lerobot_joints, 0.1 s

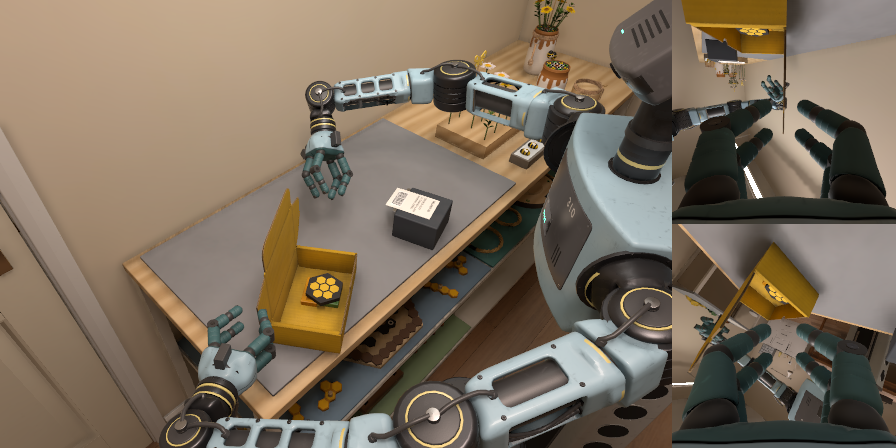R joints 85 43 -93 56 -35 88 -42, 541 -193 172, -23 78 -58, -72 -54 -45, 25, tips 19 -21 131, 19 21 131, -19 22 131, -19 -21 131. L joints 74 35 -85 33 -14 90 -13, 600 191 192, 0 -98 -18, 100 0 -1, 26, tips 19 21 131, 19 -20 131, -19 -21 131, -19 21 131. Torso joints 678. Base. Camera 381 615 846, 13 -72 -69, -98 -18 0
{"right_j1.pos": 84.7, "right_j2.pos": 43.4, "right_j3.pos": -93.5, "right_j4.pos": 56.0, "right_j5.pos": -34.8, "right_j6.pos": 88.1, "right_j7.pos": -41.8, "right_grip.pos": 23, "right_thumb_x.pos": 18.8, "right_thumb_y.pos": -20.7, "right_thumb_z.pos": 131.1, "right_index_x.pos": 18.6, "right_index_y.pos": 20.7, "right_index_z.pos": 131.1, "right_middle_x.pos": -18.6, "right_middle_y.pos": 21.6, "right_middle_z.pos": 131.4, "right_ring_x.pos": -18.6, "right_ring_y.pos": -21.4, "right_ring_z.pos": 131.1, "left_j1.pos": 74.2, "left_j2.pos": 35.0, "left_j3.pos": -85.0, "left_j4.pos": 33.3, "left_j5.pos": -14.0, "left_j6.pos": 89.5, "left_j7.pos": -12.5, "left_grip.pos": 23, "left_thumb_x.pos": 18.7, "left_thumb_y.pos": 21.4, "left_thumb_z.pos": 130.9, "left_index_x.pos": 18.6, "left_index_y.pos": -20.5, "left_index_z.pos": 130.7, "left_middle_x.pos": -18.6, "left_middle_y.pos": -21.0, "left_middle_z.pos": 131.3, "left_ring_x.pos": -18.6, "left_ring_y.pos": 20.7, "left_ring_z.pos": 130.9, "t1.pos": 677.7, "forward.pos": 0.0, "left.pos": 0.0, "turn_left.pos": 0.0}

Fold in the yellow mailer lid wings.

{"right_j1.pos": 81.0, "right_j2.pos": 39.3, "right_j3.pos": -91.5, "right_j4.pos": 45.8, "right_j5.pos": -26.8, "right_j6.pos": 90.6, "right_j7.pos": -33.6, "right_grip.pos": 23, "right_thumb_x.pos": 18.8, "right_thumb_y.pos": -19.8, "right_thumb_z.pos": 130.7, "right_index_x.pos": 18.6, "right_index_y.pos": 21.3, "right_index_z.pos": 131.3, "right_middle_x.pos": -18.6, "right_middle_y.pos": 21.5, "right_middle_z.pos": 131.5, "right_ring_x.pos": -18.6, "right_ring_y.pos": -21.6, "right_ring_z.pos": 131.3, "left_j1.pos": 73.8, "left_j2.pos": 34.4, "left_j3.pos": -84.9, "left_j4.pos": 35.9, "left_j5.pos": -14.2, "left_j6.pos": 86.4, "left_j7.pos": -12.0, "left_grip.pos": 23, "left_thumb_x.pos": 18.7, "left_thumb_y.pos": 21.0, "left_thumb_z.pos": 131.0, "left_index_x.pos": 18.6, "left_index_y.pos": -20.8, "left_index_z.pos": 130.8, "left_middle_x.pos": -18.6, "left_middle_y.pos": -21.3, "left_middle_z.pos": 131.4, "left_ring_x.pos": -18.6, "left_ring_y.pos": 21.0, "left_ring_z.pos": 131.0, "t1.pos": 677.7, "forward.pos": 0.1, "left.pos": 0.1, "turn_left.pos": 0.0}
